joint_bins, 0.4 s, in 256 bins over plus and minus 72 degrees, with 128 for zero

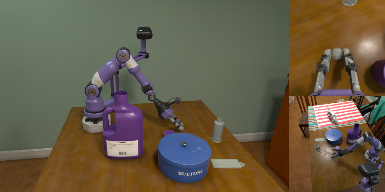R joints -39 36 117 13 -18 16, 371 231 25, 67 27 -69, 38 -93 0, 26. Camera 793 -596 579, -57 72 -39, 79 62 0

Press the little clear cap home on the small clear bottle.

133 126 111 129 133 123 65
